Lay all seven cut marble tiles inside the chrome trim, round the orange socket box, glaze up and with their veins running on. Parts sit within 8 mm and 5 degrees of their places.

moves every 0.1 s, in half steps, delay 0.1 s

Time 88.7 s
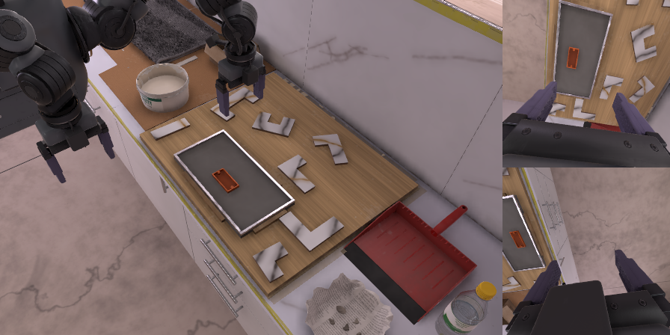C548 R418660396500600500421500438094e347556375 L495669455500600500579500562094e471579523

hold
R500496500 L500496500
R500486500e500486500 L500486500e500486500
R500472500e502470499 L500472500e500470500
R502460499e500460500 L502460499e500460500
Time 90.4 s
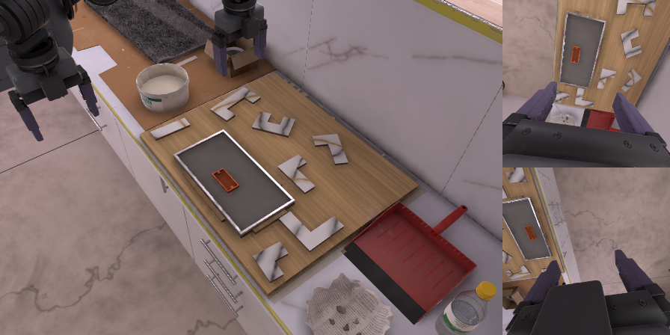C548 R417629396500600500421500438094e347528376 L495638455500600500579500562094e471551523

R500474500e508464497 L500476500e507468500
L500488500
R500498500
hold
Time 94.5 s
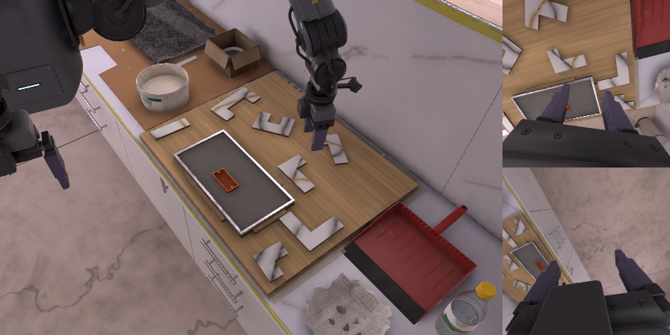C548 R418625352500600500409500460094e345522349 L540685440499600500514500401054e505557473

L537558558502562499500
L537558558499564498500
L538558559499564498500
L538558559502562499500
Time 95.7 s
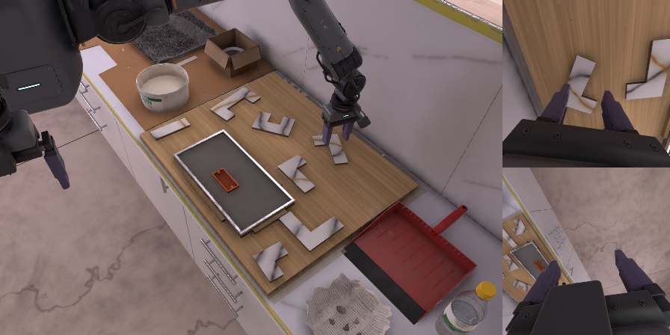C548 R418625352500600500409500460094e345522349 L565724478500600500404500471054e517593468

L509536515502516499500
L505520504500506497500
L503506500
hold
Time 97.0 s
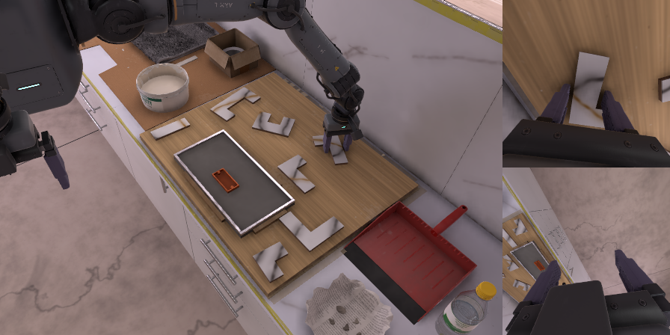C548 R418625352500600500409500460094e345522349 L567738482500600500401500486054e515610470

L500512500
L499518498
hold
L492518499
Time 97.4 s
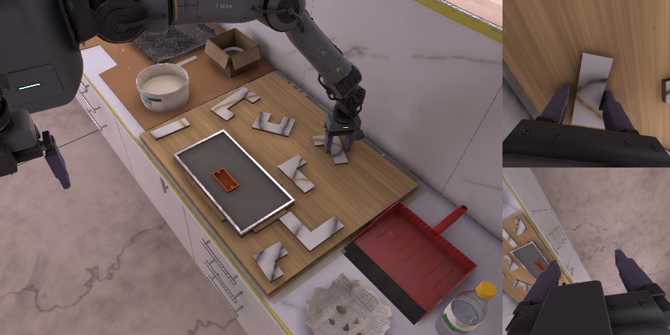C548 R418625352500600500409500460094e345522349 L569738482500600500401500486054e515612469

hold
hold
L490508497
L490500497500500500475
hold
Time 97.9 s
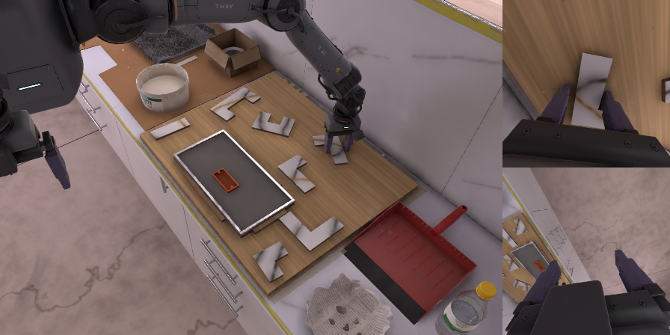C548 R418625352500600500409500460094e345522349 L568738482500600500401500486054e515612470

L497498500
hold
hold
L502500499
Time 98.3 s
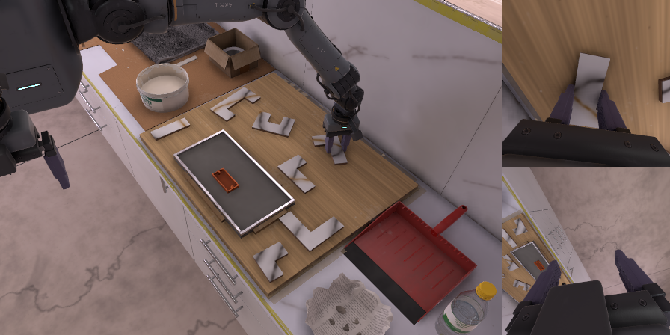C548 R418625352500600500409500460094e345522349 L567738482500600500401500486039e515611470

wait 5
L501500502
hold
L500500503
hold
hold
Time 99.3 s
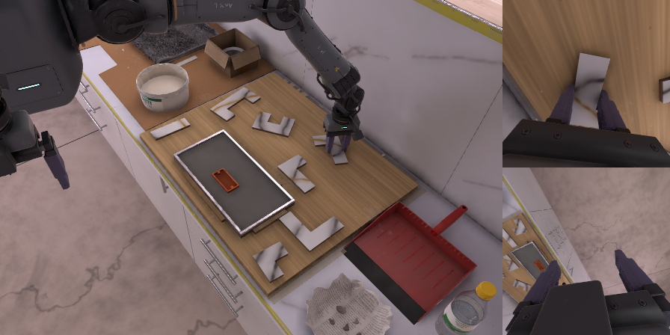C548 R418625352500600500409500460094e345522349 L567738482500600500401500486039e515611470

L500476500
L498454497500498500500
L483438485500482500500
L459440466500464500500
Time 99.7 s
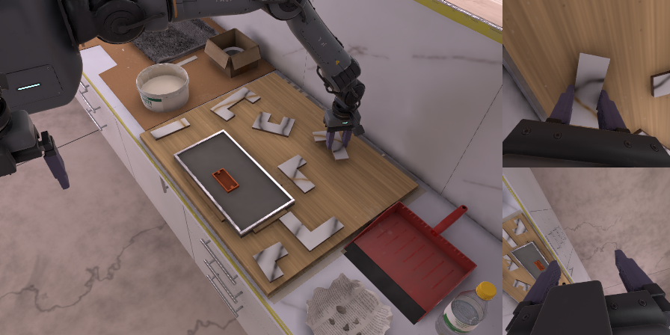C548 R418625352500600500409500460094e345522349 L567732482501600500401500484039e516605470

L441460452500450500500
L430482445500440503500
L425496442500438503500
L426498441500438500500
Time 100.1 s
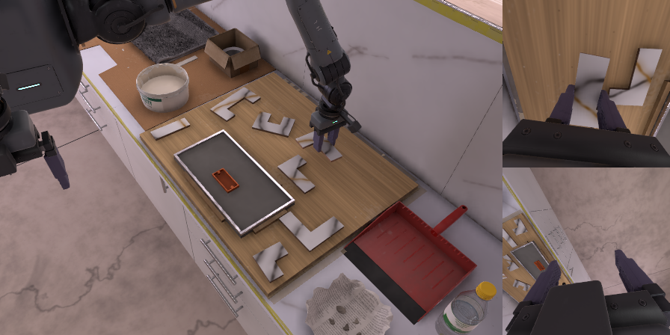C548 R418625352500600500409500460094e345522349 L553725471500600500416500446039e517588468

L425500442500436500500
L426500443498436501500
L428500442498436501500
L428498442500436500500
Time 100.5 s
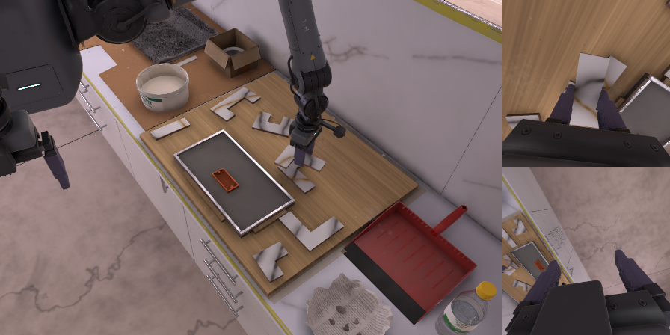C548 R418625352500600500409500460094e345522349 L537725458500600500450500413039e516582468

L426500441501438502500
L425500442500438503500
L425500442498436501500
L426500443500436500500
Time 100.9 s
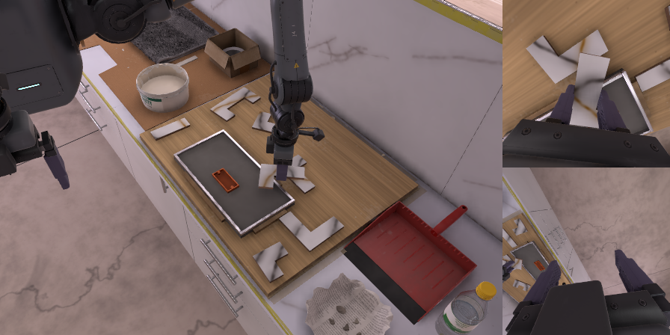C548 R418625352500600500409500460094e345522349 L521724445500600500496500400039e516583469

L426500441501438502500
L428502439501438502500
L434510447500442500500
L443518455500450500500
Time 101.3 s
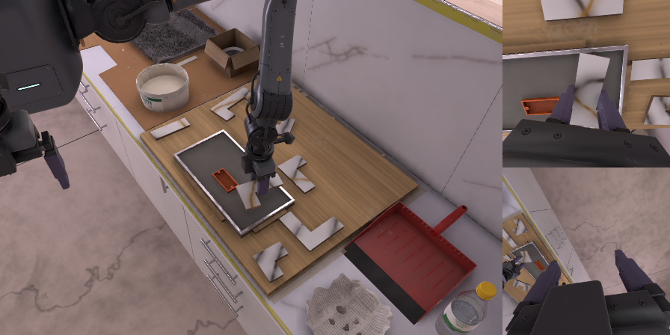C548 R418625352500600500409500460094e345522349 L505725432500600500542500409039e517589469

L464526472500468500500
L485530487500486500500
L496520498
L500506500
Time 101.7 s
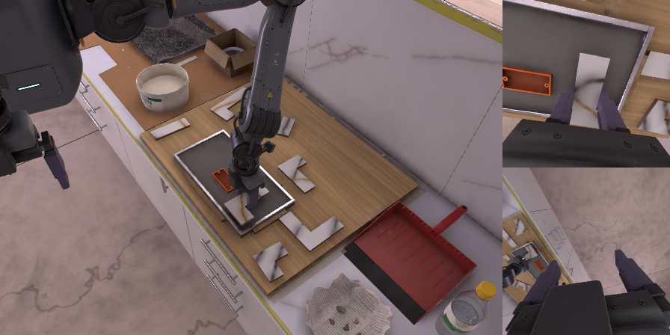C548 R418625352500600500409500460094e345522349 L498731427500600500560500420039e518599468

hold
hold
L500504500
L500510500
L500512500
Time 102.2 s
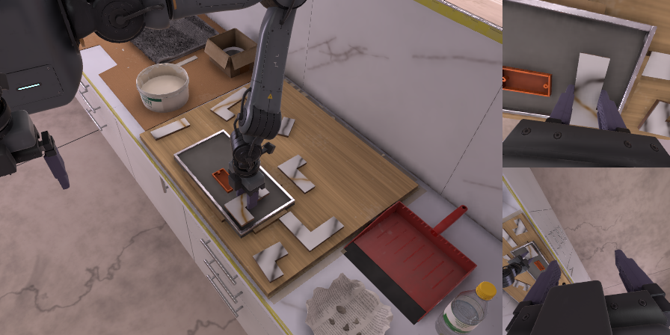C548 R418625352500600500409500460094e345522349 L498731427500600500560500420039e518600468

L500512500
L500512497
L500512493
L500506493500498500500
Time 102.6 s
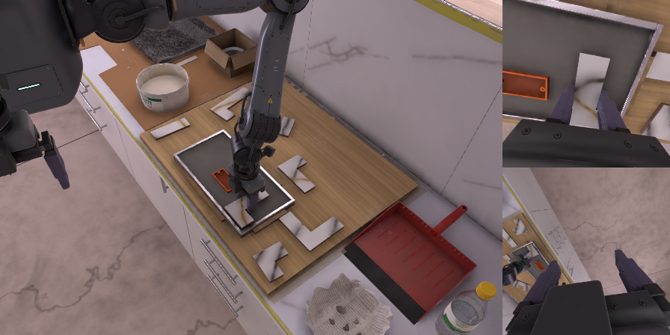C548 R418625352500600500409500460094e345522349 L498734427500600500560500420039e517603467

hold
L500500500
hold
L500500500500500500510
L500500500500500500508
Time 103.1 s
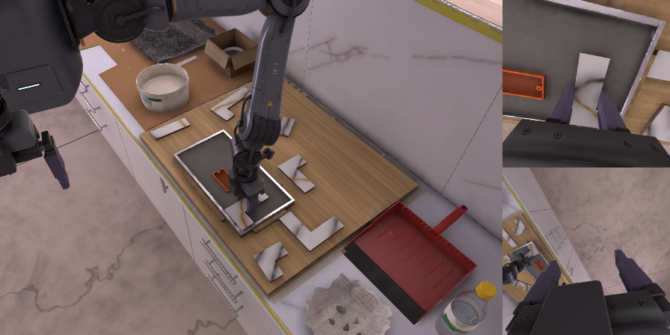C548 R418625352500600500409500460094e345522349 L498735426500600500560500420039e517605467

hold
hold
hold
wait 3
L500478500
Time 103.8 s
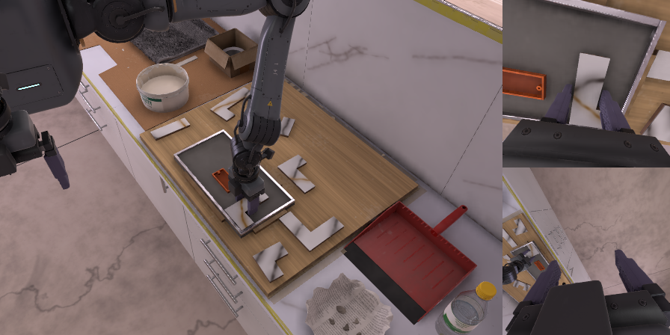C548 R418625352500600500409500460094e345522349 L498735426500600500560500420047e517605467

L502458496500506500507
L511456471500530500500
L517466444500554500500
L522480427500568500500
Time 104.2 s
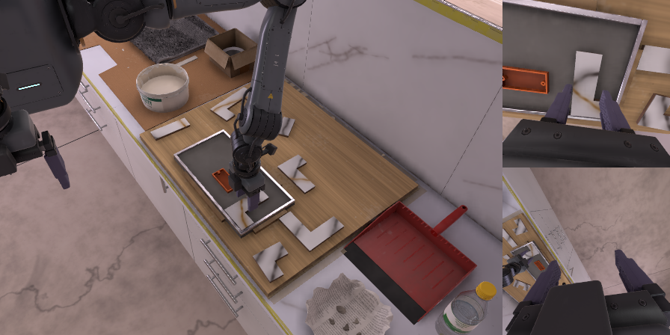C548 R418625352500600500409500460094e345522349 L499728424500600500552500415047e518600467

L525494425500574500500
L524500423500574500500
L524500423500574500500
L527500424500576500500
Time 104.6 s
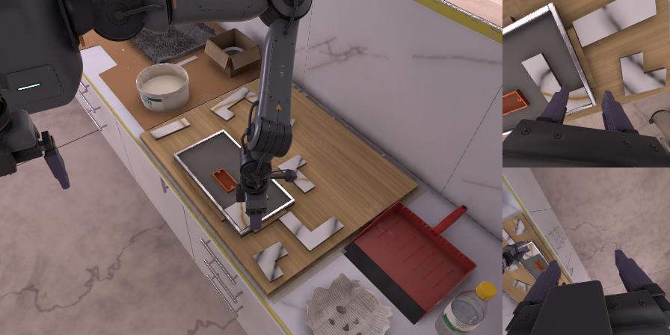C548 R418625352500600500409500460094e345522349 L504726407500600500501500400054e518609463

L525500425500576500500
L524500423500574500500
L524502423500572500500e499542446
L523506432499568498500e499532446
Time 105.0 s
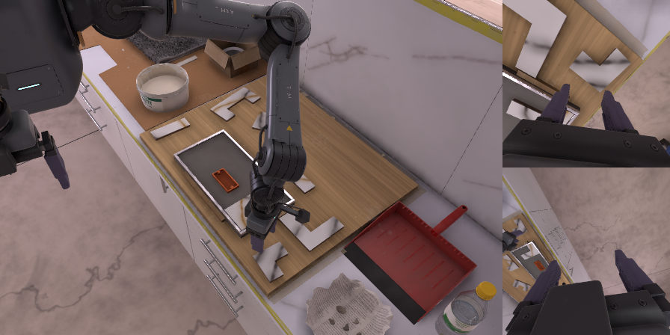C548 R418625352500600500409500460094e345522349 L510726391499600500446500416054e518620454

L520512441499558498500
L514520462500540500500
L505524481500522500500
L502516493
